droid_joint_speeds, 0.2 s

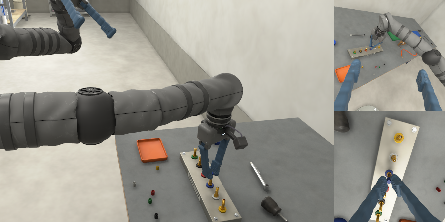R joints 88 -3 -98 31 -116 102 -118, 697 -29 925, 1 0 -100, -86 -50 -1, 8. L joints 61 54 -3 141 -117 111 18, 385 178 1274, 56 -64 -53, -53 -76 37, 124. Camera 467 -668 1469, 13 87 -47, 99 -12 5

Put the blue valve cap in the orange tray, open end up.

[0.05, 0.07, -0.12, 0.15, 0.15, -0.06, -2.03, 0.95, 0.00, 0.00, 0.00, 0.00, 0.00, 0.00, 0.00, 0.00]
